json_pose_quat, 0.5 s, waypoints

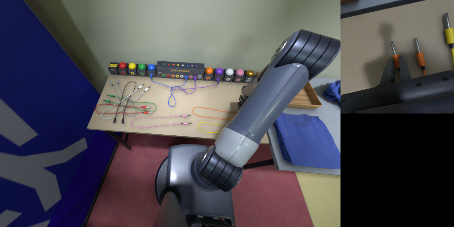R 442 -284 15, 5 -34 -94, -99 -13 0, 12. Base. Head 5 62. Camera 4 158 729, 47 4 -88, 9 -100 0
{"arm": {"position": [0.442, -0.284, 0.015], "rotation": [0.115, 0.741, -0.648, 0.134], "gripper": 0.012}, "base": [0.000, 0.000, 0.000], "head": [0.087, 1.080]}

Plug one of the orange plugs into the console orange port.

{"arm": {"position": [0.459, -0.236, 0.062], "rotation": [0.100, 0.787, -0.591, 0.146], "gripper": 0.000}}
